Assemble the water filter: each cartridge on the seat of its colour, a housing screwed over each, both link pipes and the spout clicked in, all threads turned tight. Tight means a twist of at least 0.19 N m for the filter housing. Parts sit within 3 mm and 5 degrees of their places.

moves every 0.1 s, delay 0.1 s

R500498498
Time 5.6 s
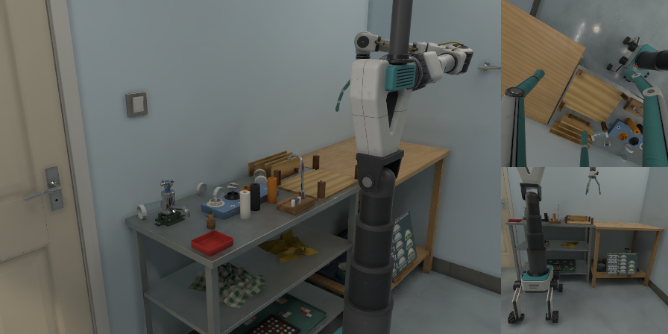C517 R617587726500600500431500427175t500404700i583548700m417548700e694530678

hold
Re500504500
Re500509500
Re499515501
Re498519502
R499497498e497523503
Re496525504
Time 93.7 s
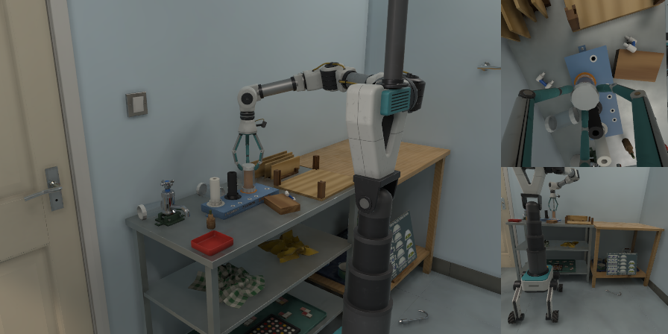C517 R495638686500600501484501401053t500467699i530516699m473517699e582546694

R500499499500572501500t500506499i490494498m506494499
R500499499500572501500
R500499499500568501500
R500499499500549500500
R500499499500527500500
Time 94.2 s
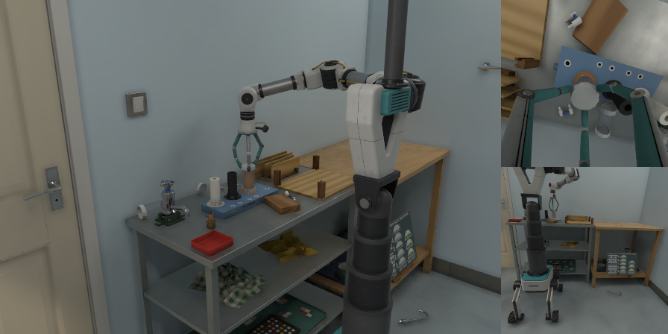C517 R495638686499600501408500460053t500467699i530516699m473516699e582545694

Ri490496498m505496499
Rt500506499
Rm504496499
Ri491496498
Rt500503499i495498499m502498499
R500499498501498500500t500501500i500500501m501500500
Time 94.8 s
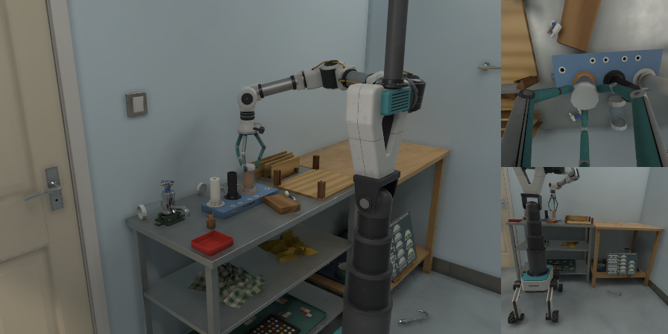C517 R495638686500600501403500474053t500466699i530516699m473516699e582545693

R500499498501485500500t500499500i501500500m499501500
R500499498500464499500t500498500i501501500m499501500
R500499499500446499500t500498500i502501500m498501500
R500499499500436499500t500497500i503501500m498502500
R500498499500432499500t500498500m497502500
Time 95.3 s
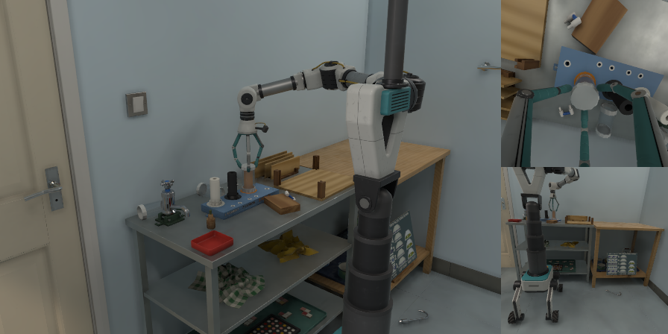C517 R495638686500600501428501431059t500463699i532518700m470517699e582546694

R501498498501430499500i501501500m497502500
R501499498501430499500m497501500
R500499498500430499500e500502500
R500499498500430499500
R500499499500430499500t500499500
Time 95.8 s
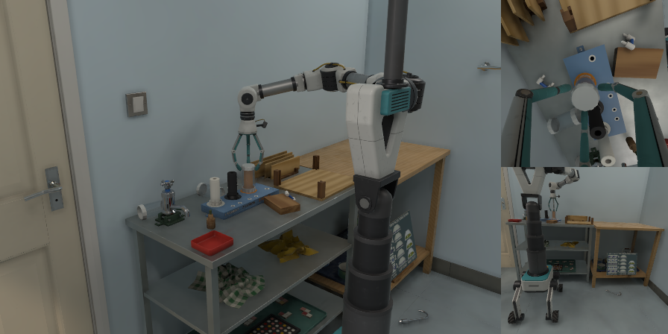C517 R495638686500600501519501402063t500462699i533519700m467519699e582547694

R500499498500430499500
R501499499501430499500
R500499499501430499500
R500498498500430499500
R500499498500430499500
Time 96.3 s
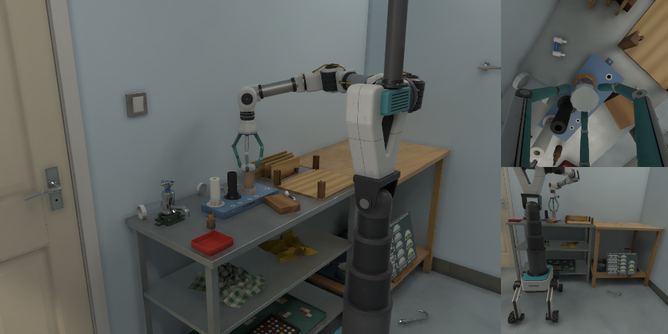C517 R495638686500600501593501463064t500461699i533519700m467519699e582549694

R500499498500430499500
R500499499500442500500
R500499498500463500500
hold
hold
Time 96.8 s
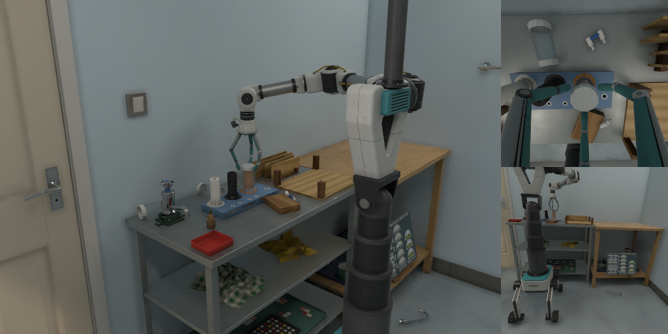C517 R495638686500600501595500533064t500461699i533519700m467519699e582550694

R500498499
hold
Rt500502500i497499499m502499500
R500499499500502500500t500505500i495498499m504498500
R500499498500504500500i495498500
R500499498500505500500t500500501i500500501m501500500
